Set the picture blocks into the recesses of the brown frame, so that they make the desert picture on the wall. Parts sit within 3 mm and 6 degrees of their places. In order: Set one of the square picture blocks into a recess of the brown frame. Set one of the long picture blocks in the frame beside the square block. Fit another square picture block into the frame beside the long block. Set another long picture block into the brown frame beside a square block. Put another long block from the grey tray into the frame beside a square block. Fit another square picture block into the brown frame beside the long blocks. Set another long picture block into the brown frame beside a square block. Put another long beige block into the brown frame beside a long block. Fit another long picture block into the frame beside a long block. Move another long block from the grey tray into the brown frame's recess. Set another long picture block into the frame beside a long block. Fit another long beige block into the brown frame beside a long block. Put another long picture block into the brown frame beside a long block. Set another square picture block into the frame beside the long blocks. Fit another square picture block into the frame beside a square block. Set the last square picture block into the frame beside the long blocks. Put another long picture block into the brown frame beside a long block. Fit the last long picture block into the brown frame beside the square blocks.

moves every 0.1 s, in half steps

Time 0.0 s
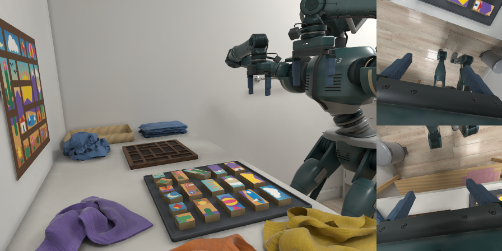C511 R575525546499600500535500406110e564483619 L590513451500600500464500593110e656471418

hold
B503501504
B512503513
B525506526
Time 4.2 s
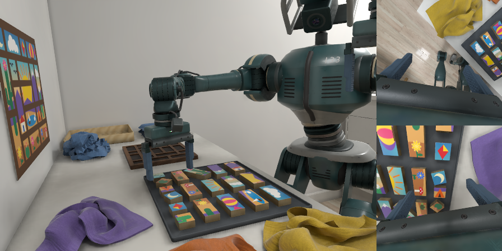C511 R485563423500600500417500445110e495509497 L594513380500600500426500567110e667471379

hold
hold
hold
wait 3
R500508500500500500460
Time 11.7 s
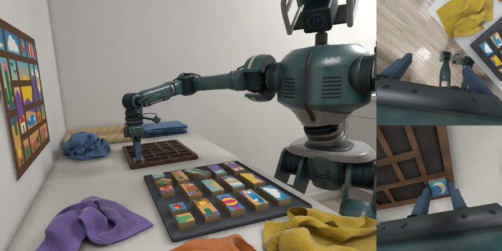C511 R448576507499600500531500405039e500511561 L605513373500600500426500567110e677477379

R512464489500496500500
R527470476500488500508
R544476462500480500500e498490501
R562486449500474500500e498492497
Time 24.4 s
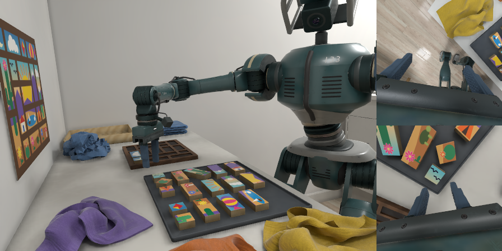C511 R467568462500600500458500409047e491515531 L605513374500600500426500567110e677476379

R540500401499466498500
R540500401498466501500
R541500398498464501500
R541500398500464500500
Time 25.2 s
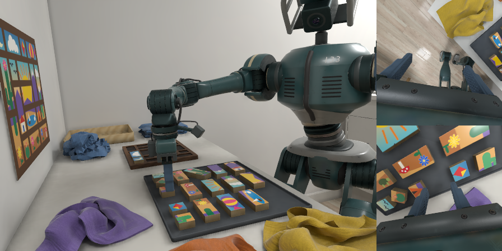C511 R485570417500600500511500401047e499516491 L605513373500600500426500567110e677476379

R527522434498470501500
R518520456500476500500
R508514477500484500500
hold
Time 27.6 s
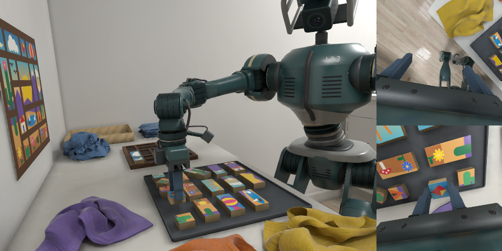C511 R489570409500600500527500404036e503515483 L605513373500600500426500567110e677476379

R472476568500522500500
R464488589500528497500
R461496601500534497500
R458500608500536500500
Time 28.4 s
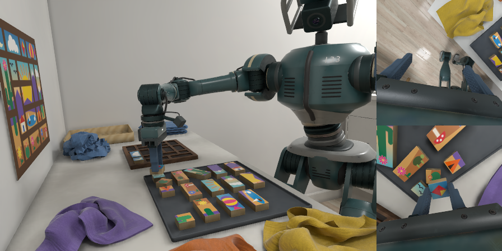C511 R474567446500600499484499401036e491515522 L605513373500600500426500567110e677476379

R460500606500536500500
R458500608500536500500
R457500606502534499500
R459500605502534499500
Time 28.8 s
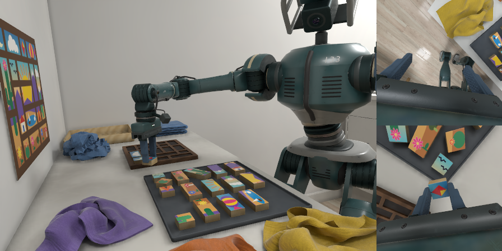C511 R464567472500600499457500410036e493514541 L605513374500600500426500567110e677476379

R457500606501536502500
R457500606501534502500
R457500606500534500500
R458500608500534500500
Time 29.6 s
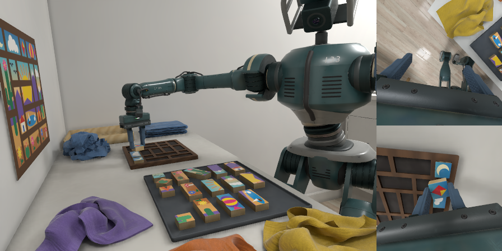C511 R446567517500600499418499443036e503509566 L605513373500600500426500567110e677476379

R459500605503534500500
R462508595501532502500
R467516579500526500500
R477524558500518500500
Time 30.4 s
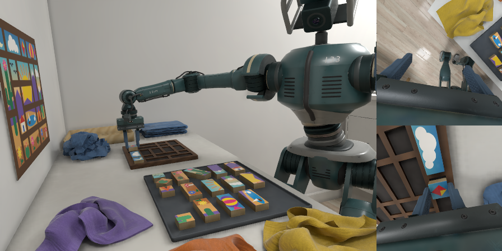C511 R436574542500600500405500469036e506509570 L605513373500600500426500567110e677476379

hold
hold
hold
R500504500
R500508500
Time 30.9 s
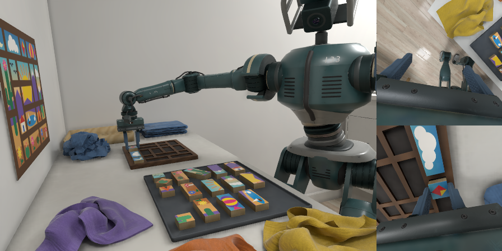C511 R436575542499600500405499469036e506509570 L605513373500600500426500567110e677476379

R500510500
R500510500
R500510500
R500510500
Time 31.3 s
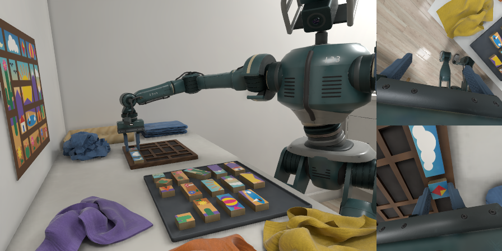C511 R436577542499600500405500469036e505510569 L605513373500600500426500567110e677476379

hold
hold
hold
R502500499500500500510
R502500499500500500503
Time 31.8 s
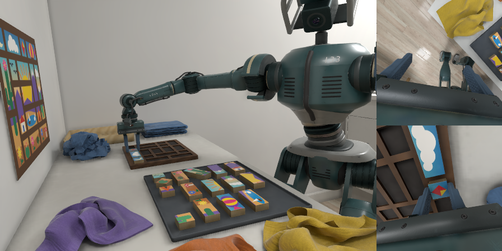C511 R436578542499600500405499469040e505510569 L605513373500600500426500567110e677476379

R500492500
R498478501
R502464496
R510460486
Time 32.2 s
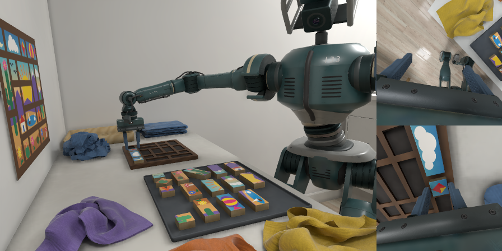C511 R436575542499600500405500469039e506509570 L605513373500600500426500567110e677476379

R521466468500500500508
R534478447
R546486426
R556494412
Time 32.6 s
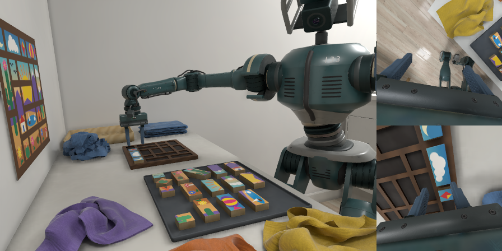C511 R443569532499600500405499469047e507508571 L605513374500600500426500567110e677476379

R561500406
R563502405499502498500
R563500405
R563500405e479504471 Le500500500
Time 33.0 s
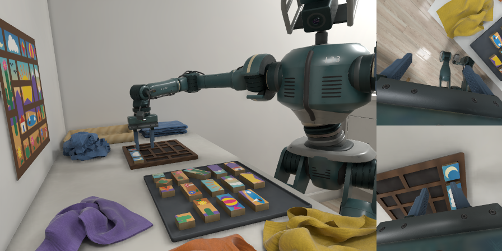C511 R456568511499600500405499469047e505509569 L605513373500600500426500567110e677476379

R563500402
R560498401
R561502406
R563502405
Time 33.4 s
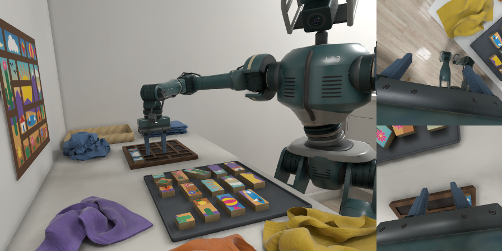C511 R468568493499600500405499469047e499511560 L605513373500600500426500567110e677476379

R562500403
R562500403
R562500403e474506418
R562500403e479506417
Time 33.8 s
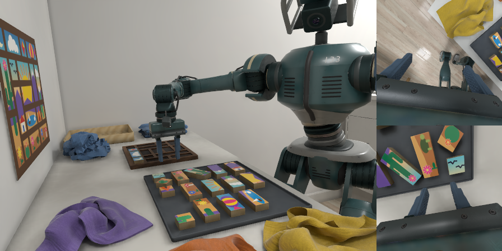C511 R482569470500600500405500470047e494514544 L605513373500600500426500567110e677476379

R562498403
R563500405
R562500403500502500500
R562500403
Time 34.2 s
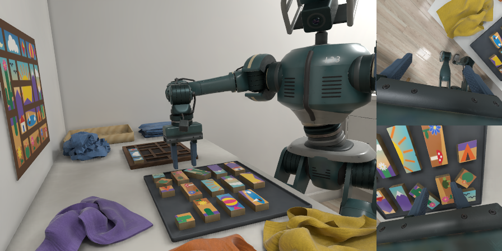C511 R496568449500600500405500470047e491516524 L605513374500600500426500567110e677476379

R562500403
R560500404
R560504404
R563510405
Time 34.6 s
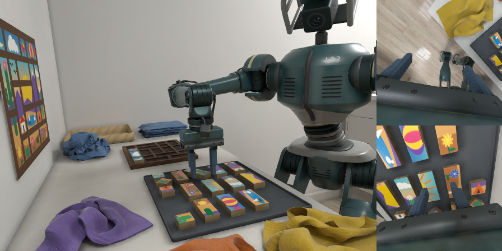C511 R507568431500600500404500470047e494518502 L605513374500600500426500567110e677476379

R559514410
R553520419
R540522438
R526522457
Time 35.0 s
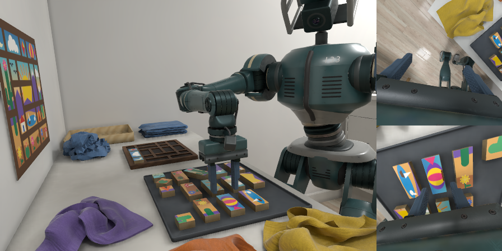C511 R519572413500600500404500470047e502520485 L605513373500600500426500567110e677476379

R513514476
L500500500
hold
hold
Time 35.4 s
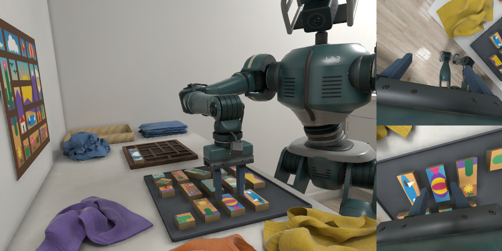C511 R521574409500600500405500470047e504521482 L605513373500600500426500567110e677476379

hold
R500510500
R502520499
R503524500
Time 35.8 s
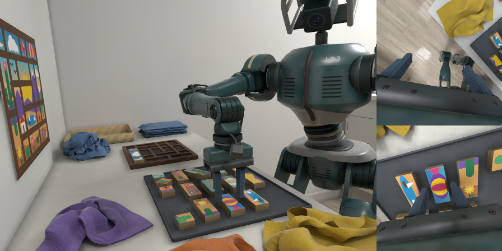C511 R521576409500600500404500470047e504522482 L605513373500600500426500567110e677476379

R500520500498500501485
R498512501
R500506500
hold
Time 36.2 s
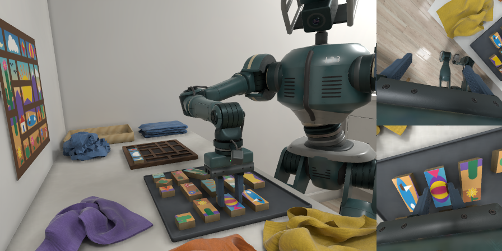C511 R522579409499600499404499470036e505523482 L605513373500600500426500567110e677476379

hold
R500482500500500500495
R500462500500502500500
R496448505500508500500
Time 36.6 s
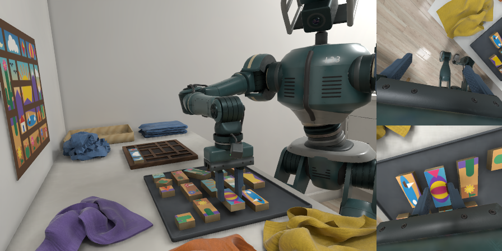C511 R522574409499600499404499472036e504521482 L605513373500600500426500567110e677476379

R492450510500518500500
R488462521502528499500
R480474531502534499500
R473488546500538500500
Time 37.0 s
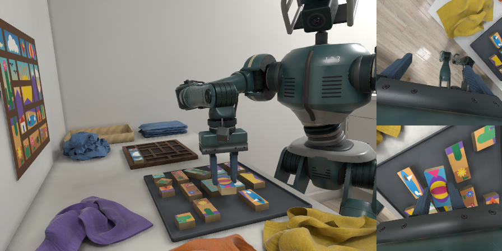C511 R518567414500600499400499492036e501518486 L605513373500600500426500567110e677476379

R467496555500538500500
R462500564500538500500
R458500569502538499500
R457500571502538499500
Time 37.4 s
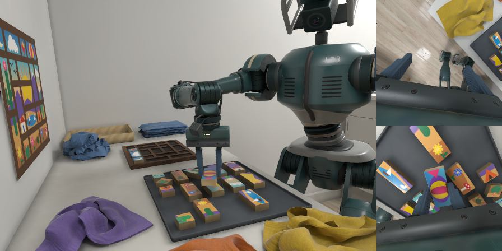C511 R510567428500600499402500521036e495518499 L605513373500600500426500567110e677476379

R457500571500538500500
R457500571500538500500
R457500571500538500500
R457500571503538500500
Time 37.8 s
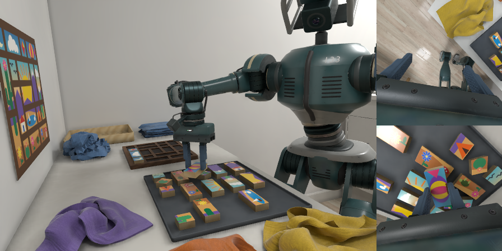C511 R502567441499600499410500544036e492518516 L605513373500600500426500567110e677476379

R457500571503538500500e495488569
R458500569500536500500
R456500570500538500500
R457500571500538500500
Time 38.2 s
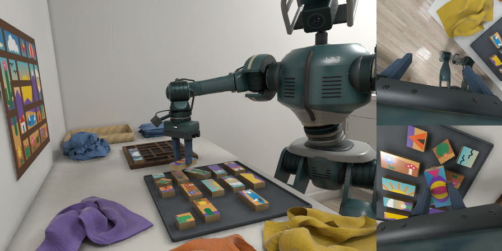C511 R492567458499600500429500570036e491516532 L605513373500600500426500567110e677476379

R457500571502538499500
R456500570502538499500
R456500570500538500500
R457500571501538502500
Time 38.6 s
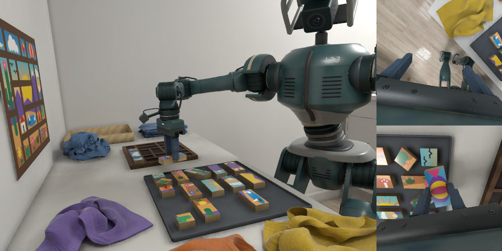C511 R482567473500600500451500587036e494515546 L605513373500600500426500567110e677476379

R459500570501536502500
R457500571500538500500
R457500571500538500500
R457500571500538500500
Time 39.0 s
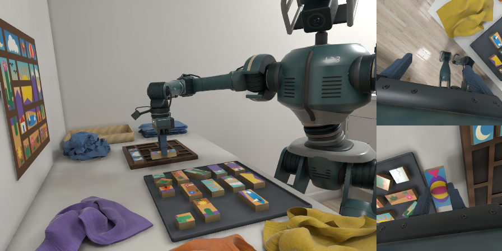C511 R475567487499600500474500597036e499512558 L605513373500600500426500567110e677476379

R456500570500538500500
R456500570500538500500
R457500571501538502500
R457500571501538502500
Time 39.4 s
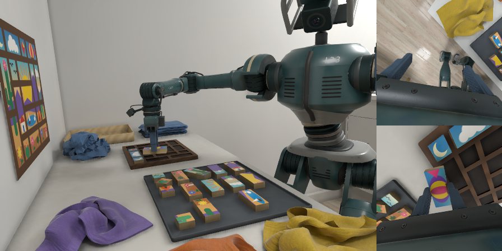C511 R464567504499600500505500600036e504510567 L605513373500600500426500567110e677476379

R456498570500538500500
R456498570500538500500
R457500571500538500500
R456500573501538502500
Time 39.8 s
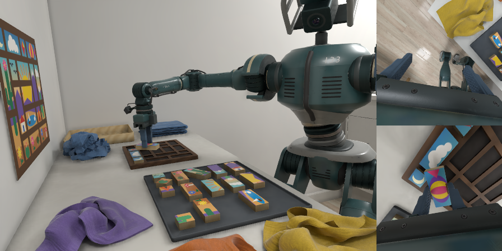C511 R455567519500600500533500594036e507508572 L605513373500600500426500567110e677476379

R457500571501538502500
R458500569502538499500
R457500571502538499500
R457500571500536500500
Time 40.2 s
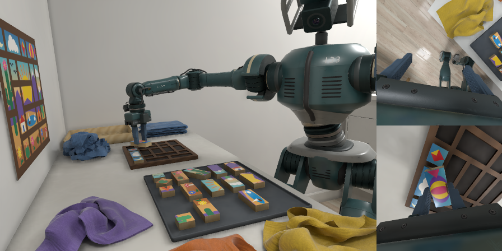C511 R446567534500600501558499581036e509507574 L605513373500600500426500567110e677476379

R457500571501538502500
R456500570501538502500
R456500570501538502500
R460500565500538500500
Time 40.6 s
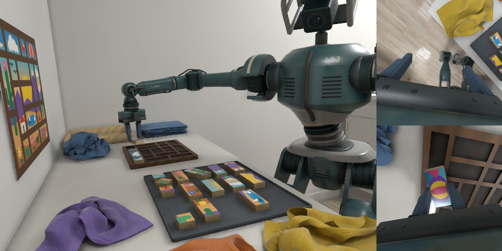C511 R438567548500600500576500565036e508507573 L605513373500600500426500567110e677476379

R464500560500538500500
R470508548501538502500
R478516538501536502500
R484524526501530502500
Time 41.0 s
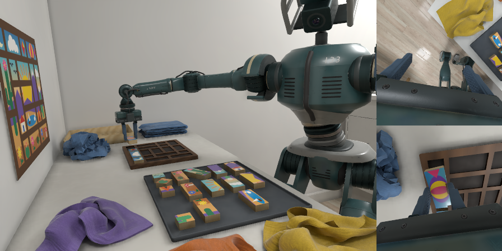C511 R431569559500600500592500539036e506509570 L605513373500600500426500567110e677476379

R491530516500522500500
R496530508500512500500
R498524501
R500514500
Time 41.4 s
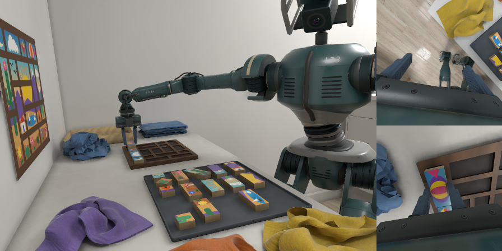C511 R430575560500600500595500531036e505511568 L605513373500600500426500567110e677476379

hold
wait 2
R499502498
R499506498
R500510500
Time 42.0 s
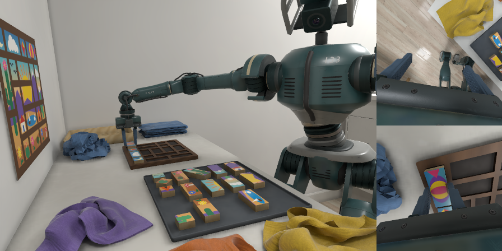C511 R430575560500600500595500532036e504511568 L605513373500600500426500567110e677476379

R500510500
R500510500
R500508500
R500506500
